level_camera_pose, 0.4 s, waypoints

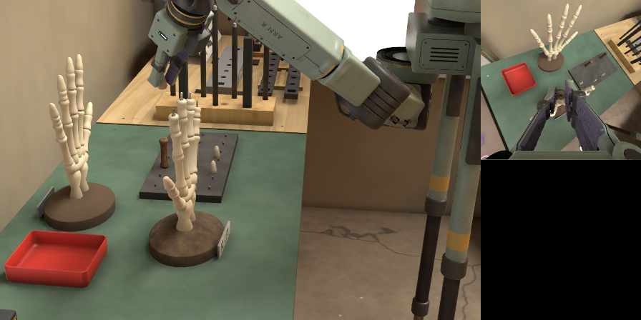R -130 339 1132, -34 80 50, 60 -22 77, 14. Base. Camera 1491, 0 40 92, 100 -1 0
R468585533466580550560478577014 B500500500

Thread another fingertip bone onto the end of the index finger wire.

R469587526466580549559478578008
